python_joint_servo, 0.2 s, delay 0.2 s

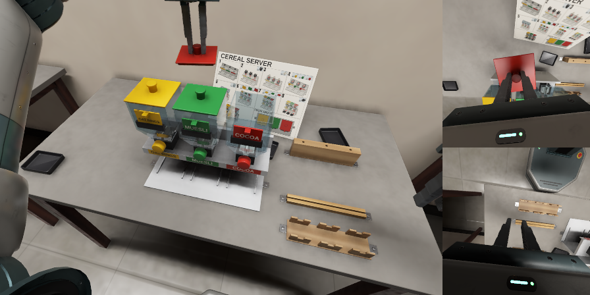R joints 88 69 -74 131 -82 101 -117, 437 -347 237, 0 0 -100, 0 100 0, 29. L joints 109 30 -92 71 -77 102 -127, 706 233 370, 0 0 -100, 20 -98 0, 25. Torso joints 653. Base. Camera 132 18 636, 64 16 -75, 24 -97 0
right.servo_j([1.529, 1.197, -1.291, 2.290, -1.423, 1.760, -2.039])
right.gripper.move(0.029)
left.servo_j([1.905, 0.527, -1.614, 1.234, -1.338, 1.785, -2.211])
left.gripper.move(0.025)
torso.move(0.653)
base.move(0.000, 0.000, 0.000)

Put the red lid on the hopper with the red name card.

left.servo_j([1.949, 0.433, -1.545, 1.451, -1.248, 1.789, -1.995])
left.gripper.move(0.000)
base.move(0.000, 0.000, -0.001)
